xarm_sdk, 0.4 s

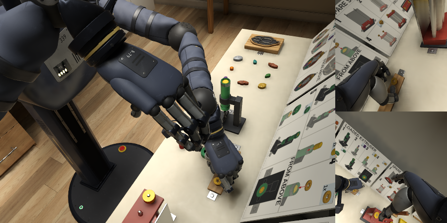R 578 -188 1194, 0 0 -100, 100 0 0, 96, tips 15 -12 123, 21 106 124, 4 106 125, -13 107 122, -28 104 102. L 620 -77 848, 0 0 -100, -77 64 0, 19, tips 17 -23 107, 17 -71 108, 6 -43 74, -10 -41 66, -22 -39 59. Camera 736 -403 1489, -41 56 -72, 88 45 -15
right.set_servo_cartesian([578.2, -188.0, 1194.1, -179.9, 0.0, 90.0])
right.set_gripper_position(850)
right.move_thumb(14.9, -12.0, 123.1)
right.move_index(21.1, 105.6, 124.2)
right.move_middle(3.9, 106.3, 125.3)
right.move_ring(-12.6, 106.7, 121.6)
right.move_little(-28.2, 104.4, 102.2)
left.set_servo_cartesian([619.7, -77.0, 847.5, 179.8, 0.0, -129.9])
left.set_gripper_position(165)
left.move_thumb(16.7, -23.4, 106.7)
left.move_index(17.2, -70.6, 107.7)
left.move_middle(6.5, -43.5, 74.3)
left.move_ring(-10.4, -40.5, 65.9)
left.move_little(-21.6, -39.3, 59.3)

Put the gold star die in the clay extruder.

right.set_servo_cartesian([578.1, -188.2, 1194.0, -179.9, 0.0, 90.0])
left.set_servo_cartesian([619.1, -77.7, 836.3, 180.0, 0.1, -129.9])
left.set_gripper_position(168)
left.move_thumb(16.4, -23.2, 106.6)
left.move_index(17.2, -71.3, 107.6)
left.move_middle(6.5, -43.6, 73.7)
left.move_ring(-10.5, -40.5, 66.0)
left.move_little(-21.2, -39.2, 58.7)
